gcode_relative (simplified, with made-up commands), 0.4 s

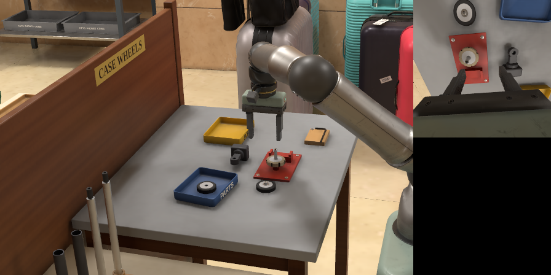R 483 -175 102, 1 0 -100, 100 0 1, 67. Base. Camera 29 1478 885, 32 -85 -42, -94 -33 -6

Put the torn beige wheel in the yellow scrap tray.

G91 G1 X-29.0 Y14.4 Z-47.6
